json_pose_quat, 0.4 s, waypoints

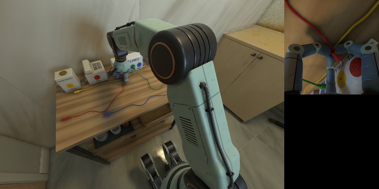R 591 63 6, 9 0 -100, 100 1 9, 9, tips 0 -11 130, 13 8 132, -11 3 130. Base. Camera 91 177 460, 56 -28 -78, -44 -90 0
{"arm": {"position": [0.591, 0.063, 0.006], "rotation": [0.034, 0.701, 0.711, 0.033], "gripper": 0.009, "thumb": [0.000, -0.011, 0.130], "index": [0.013, 0.008, 0.132], "middle": [-0.011, 0.003, 0.130]}, "base": [0.000, 0.000, 0.000]}

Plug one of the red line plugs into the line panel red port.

{"arm": {"position": [0.553, 0.053, 0.024], "rotation": [0.013, 0.732, 0.681, 0.012], "gripper": 0.000, "thumb": [0.000, -0.009, 0.130], "index": [0.005, 0.004, 0.128], "middle": [-0.005, 0.003, 0.128]}}
